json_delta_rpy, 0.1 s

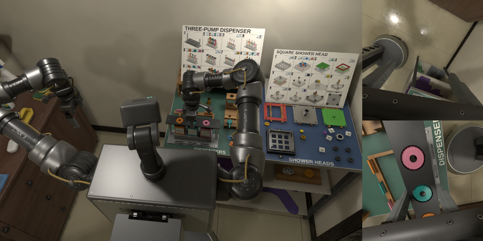R 499 -66 996, 1 0 -100, -100 5 -1, 53. L 380 420 1166, 0 0 -100, 99 16 0, 110. Base. Camera -260 -150 2057, 58 11 -81, 11 -99 -6

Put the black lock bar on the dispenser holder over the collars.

{"right": {"position": {"x": 0.0, "y": 0.1, "z": -4.5}, "grip": 0.46}}
